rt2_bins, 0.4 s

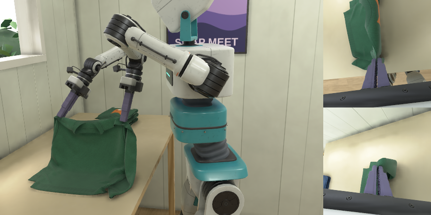R 595 -176 1020, 53 37 -76, -29 -77 -57, 4. L 325 -72 1021, 26 18 -95, -33 -90 -26, 4. Base. Camera 281 1159 1379, -9 -96 -25, -100 10 -2

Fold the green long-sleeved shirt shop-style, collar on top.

0 133 148 128 128 127 136 242 131 139 128 129 128 137 254 128 128 118
